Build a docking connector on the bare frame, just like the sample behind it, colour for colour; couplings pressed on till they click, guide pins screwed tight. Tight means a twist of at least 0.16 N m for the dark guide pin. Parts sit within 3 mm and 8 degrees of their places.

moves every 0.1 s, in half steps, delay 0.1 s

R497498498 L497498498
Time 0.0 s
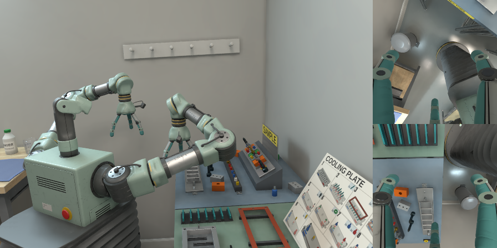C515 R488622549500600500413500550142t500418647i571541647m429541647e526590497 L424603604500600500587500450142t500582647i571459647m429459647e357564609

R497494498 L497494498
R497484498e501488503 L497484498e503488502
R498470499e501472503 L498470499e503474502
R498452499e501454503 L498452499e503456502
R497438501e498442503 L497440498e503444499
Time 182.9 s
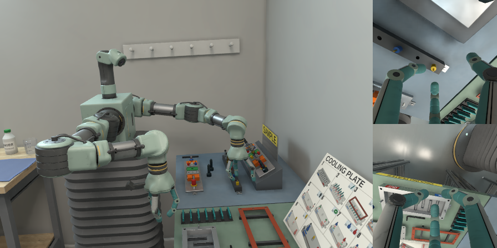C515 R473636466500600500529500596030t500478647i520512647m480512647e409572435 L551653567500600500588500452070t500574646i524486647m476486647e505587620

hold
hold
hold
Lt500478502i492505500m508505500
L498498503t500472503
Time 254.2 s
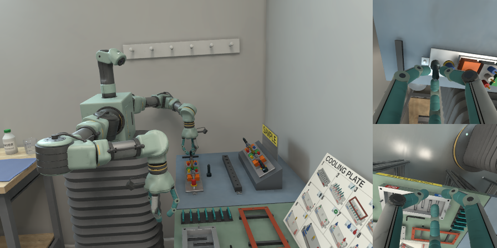C515 R473636466500600500529500596030t500478647i520512647m480512647e409571435 L499653656500600500571500430020t500518646i516491646m484491646e460586714

L497498501498340499500
L497498501497338501500
L497498501499338502500
L500498500500338500500
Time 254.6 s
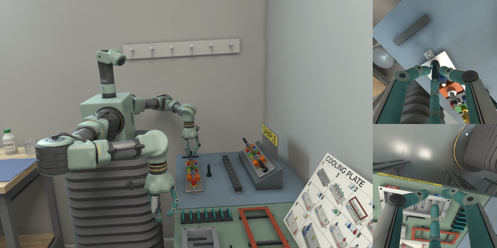C515 R473636466500600500529500596030t500478647i520512647m480512647e409571435 L499653656501600500600499507020t500518646i516491646m484491646e459591714

L499498502500338500500
L499498502500338500500e497526496
L497498501498338499500
L497498501498338499500
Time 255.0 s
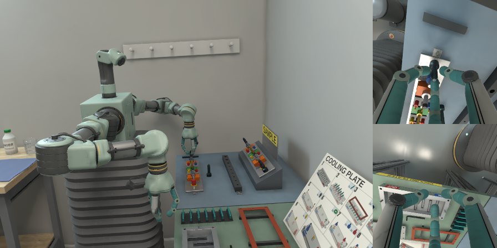C515 R473636466500600500529500596030t500478647i520512647m480512647e409571435 L499653656501600500560500580020t500519646i516491646m484491646e458595713

L497498501498338499500
L497498501499338502500
L497498501499338502500
L497498501499346502500
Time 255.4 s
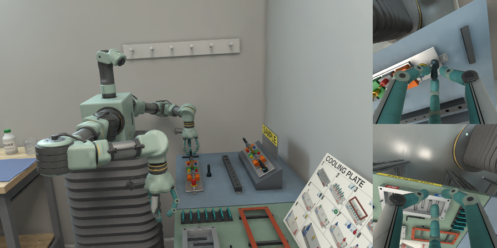C515 R473636466500600500529500596030t500478647i520512647m480512647e409571435 L499653656501600500478500598020t500519646i516491646m484491646e458600712

L499498502500386500500
hold
hold
L497498501500492500500
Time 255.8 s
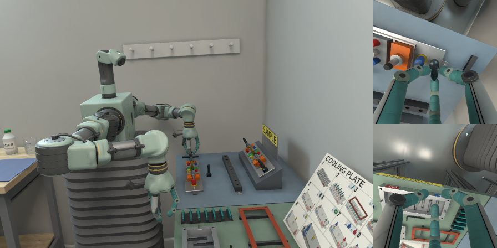C515 R473636466500600500529500596030t500478647i520512647m480512647e409571435 L499653656500600500422500562020t500518646i516491646m484491646e457605711

hold
hold
Lt500496500i497502500m503502500
Lt500495500i496502500m504502500
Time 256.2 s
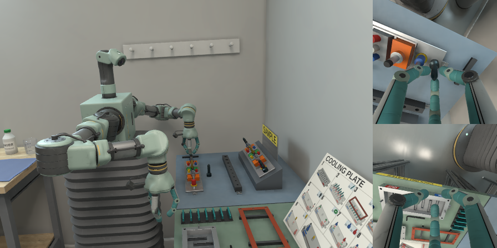C515 R473636466500600500529500596030t500478647i520512647m480512647e409571435 L499653656500600500419500559020t500518646i516491646m484491646e457605711

Lt500495500i496502500m504502500
Lt500495500i496502500m504502500
Lt500495500i499500500m504502500
Lt500499500i499501500m501500500
Lt500494496i491505495m508505495
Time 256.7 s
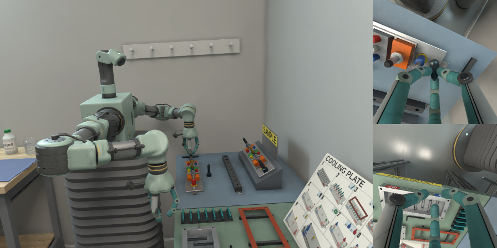C515 R473636466500600500529500596030t500478647i520512647m480512647e409571435 L499653656500600500419500559011t500512647i513493647m489493647e457605711

Lt500489493i484509490m514509490
L499500502500502500500t500488493i483510489m515509490
L499498502500520500500t500489494i485509490m514508491
L497498501500542500500i485509491
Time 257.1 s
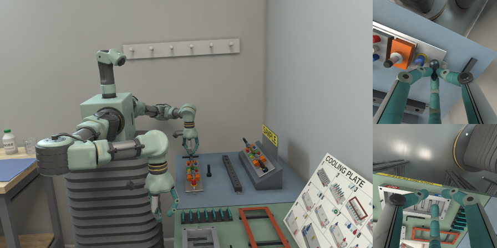C515 R473636466500600500529500596030t500478647i520512647m480512647e409571435 L499653656500600500420500560008t500511646i511494646m490494646e457605711

L499498502500582500500
L499498502501618498500
L499498502501644498500
L497498501501656498500
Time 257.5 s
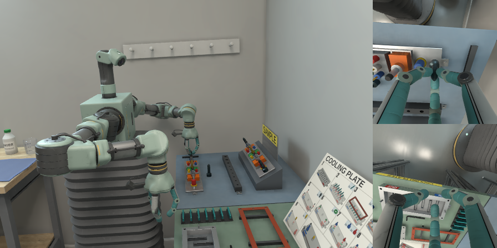C515 R473636466500600500529500596030t500478647i520512647m480512647e409571435 L499653656500600500452500588008t500511646i511493646m490494646e458603712

L497498501500660500500t500487493i483510489m516508490
L497498501500662500500t500486492i482512488m518510488
L497498501500662500500t500484491i480513486m520511486
L497498501500662500500
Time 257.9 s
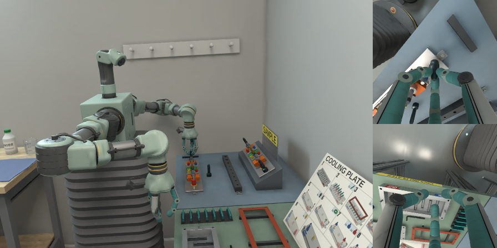C515 R473636466500600500529500596030t500478647i520512647m480512647e409571435 L499653655501600500534500594008t500511646i511493646m490494646e458597713

L496498503500662500500
L498498503500660500500
L498496503501660498500
L498498503501660498500
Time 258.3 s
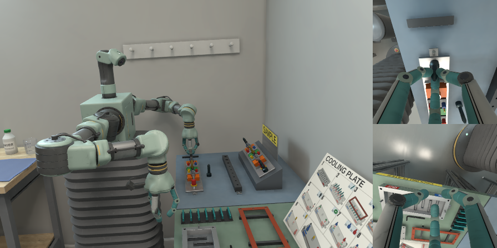C515 R473637466500600500529500596030t500478647i520512647m480512647e409571435 L499653655500600500593500536007t500511646i510493646m489495646e459592714

L498498503501662498500
L498498503503662499500i481513487m521509486
L498498503503662499500
L498498503503662499500
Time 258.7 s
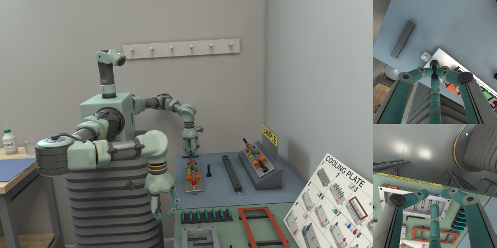C515 R473636466500600500529500596030t500478647i520512647m480512647e409571435 L499653655501600500589499453007t500511646i510493646m489495646e460588714

L498498503500662500500
L498498503500662500500e507468499
L500498504500662500500
L500498504501662498500
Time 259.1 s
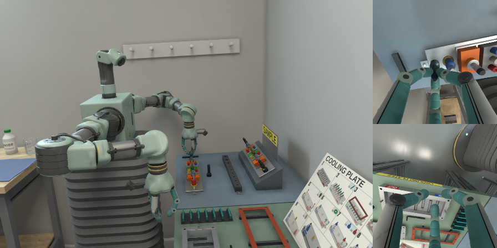C515 R473637466500600500529500596030t500478647i520512647m480512647e409571435 L499653655500600500523500403007t500511646i510494646m490495646e461584714

L500498504501662498500
L501498503501662498500i482514487m521509487
L501498503500662500500
L501498503503662499500
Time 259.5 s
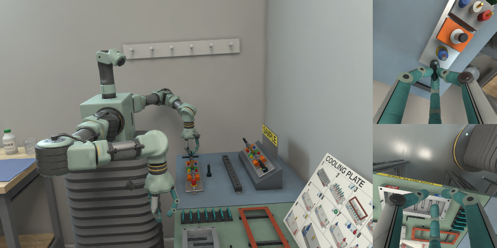C515 R473636466500600500529500596030t500478647i520512647m480512647e409572435 L499653655501600500441500419007t500511646i511494646m490495646e461580714

L501498503503662499500
L499498502501662498500
L499498502500662500500
L499498502500654500500
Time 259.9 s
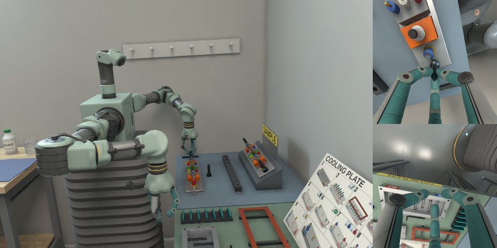C515 R473636466500600500529500596030t500478647i520512647m480512647e409572435 L499653655501600500400501492007t500511646i511494646m490495646e462576713

L499498502500614500500
hold
L499498502501528498500t500486493i484512489m517507490
Lt500489494i487510491m514505492
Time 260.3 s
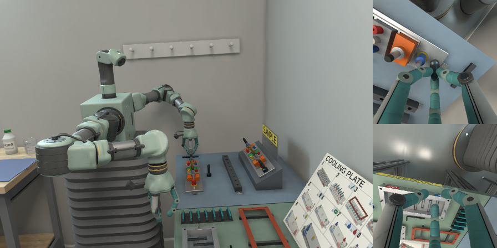C515 R473636466500600500529500596030t500478647i520512647m480512647e409572435 L499653656500600500413500549007t500511646i511494646m490494646e463574713

hold
L499498502500500500500m514506492
Lt500491496i489508494m511505494
L499496502t500497499i496503498m504502498
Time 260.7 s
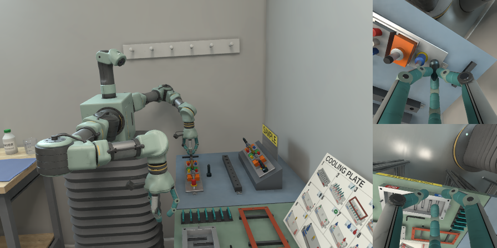C515 R473636466500600500529500596030t500478647i520512647m480512647e409572435 L499653656501600500414501550008t500512646i512494646m490494646e463573713

L499496502500496500500t500501500i501500500m499500500
L499496502500480500500t500502500i502499500m498499500
L497498501500458500500t500503500i502498500m497498500
L497498501500418500500t500503500i502498500e499508502
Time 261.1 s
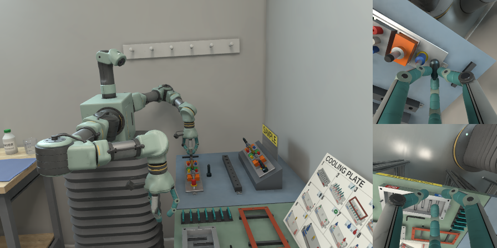C515 R473636466500600500529500596030t500478647i520512647m480512647e409572435 L499653656500600500411500546013t500514647i514493647m489493646e463573713

L497498501500382500500
L497496501498356499500t500502500m498499500
L497496501498344499500m498499500
L497498501498340499500t500501500
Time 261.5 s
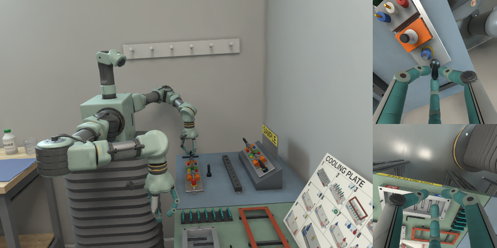C515 R473637466500600500529500596030t500478647i520512647m480512647e409572435 L499653656500600500401500489018t500517647i516491647m486492646e463575713

L497498501497340501500t500501500
L499498502499338502500
L499498502500338500500m499500501
L499498502500338500500
